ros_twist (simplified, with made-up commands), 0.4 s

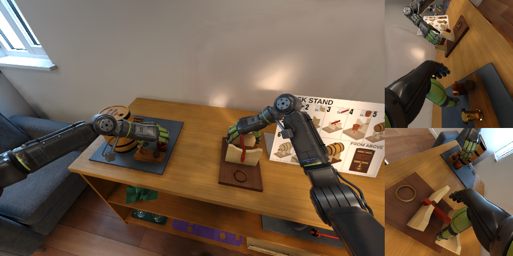R 558 -195 108, 15 -6 -99, 7 100 -5, 96, tips 15 -12 123, 21 105 124, 4 106 125, -12 107 122, -28 103 103. L 538 177 104, 45 -10 -89, -6 99 -14, 73, tips 15 -3 124, 21 -91 126, 4 -90 126, -13 -91 122, -27 -89 109. Base. Head 2 41. Camera 108 4 573, 75 3 -66, 4 -100 0

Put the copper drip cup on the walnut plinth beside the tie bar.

right_twist: {linear: {x: 0.000, y: 0.000, z: 0.000}, angular: {x: 0.00, y: 0.00, z: 0.00}}
right_gripper: {position: 0.096}
right_thumb: {thumb_x: 0.000, thumb_y: 0.000, thumb_z: 0.000}
right_index: {index_x: 0.000, index_y: 0.000, index_z: 0.000}
right_middle: {middle_x: 0.000, middle_y: 0.000, middle_z: 0.000}
right_ring: {ring_x: 0.000, ring_y: 0.000, ring_z: 0.000}
right_little: {little_x: 0.000, little_y: 0.000, little_z: 0.000}
left_twist: {linear: {x: 0.005, y: -0.002, z: -0.012}, angular: {x: 0.02, y: -0.02, z: -0.06}}
left_gripper: {position: 0.073}
left_thumb: {thumb_x: 0.000, thumb_y: 0.000, thumb_z: 0.000}
left_index: {index_x: 0.000, index_y: 0.000, index_z: 0.000}
left_middle: {middle_x: 0.000, middle_y: 0.000, middle_z: 0.000}
left_ring: {ring_x: 0.000, ring_y: 0.000, ring_z: 0.000}
left_little: {little_x: 0.000, little_y: 0.000, little_z: 0.000}
cmd_vel: {linear: {x: 0.000, y: 0.000}, angular: {z: 0.000}}
head: {pan: 0.00, tilt: 0.00}
